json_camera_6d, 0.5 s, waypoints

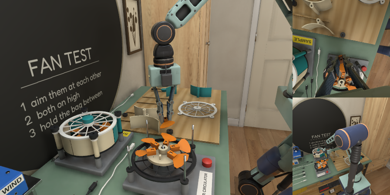R 67 68 672, 7 93 36, 99 -10 7, 13. Base. Camera 442, -6 -93 -36
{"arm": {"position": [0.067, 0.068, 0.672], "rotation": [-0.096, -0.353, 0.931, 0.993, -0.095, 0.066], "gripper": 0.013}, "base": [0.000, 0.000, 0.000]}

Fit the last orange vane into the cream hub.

{"arm": {"position": [0.043, 0.098, 0.554], "rotation": [0.230, -0.357, 0.905, 0.971, 0.024, -0.238], "gripper": 0.000}, "base": [0.000, 0.000, 0.000]}
